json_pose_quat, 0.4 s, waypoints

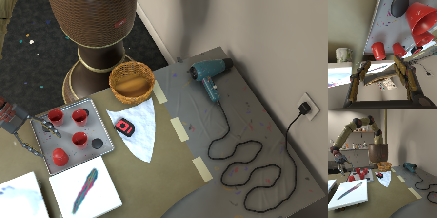R 473 -553 102, 69 31 -66, -22 95 22, 78. Base. Camera 1131 -663 1370, -34 36 -87, 66 75 5
{"arm": {"position": [0.473, -0.553, 0.102], "rotation": [0.386, -0.057, 0.909, 0.145], "gripper": 0.078}, "base": [0.000, 0.000, 0.000]}

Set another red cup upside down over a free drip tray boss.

{"arm": {"position": [0.435, -0.526, 0.120], "rotation": [0.344, 0.349, 0.830, 0.266]}}
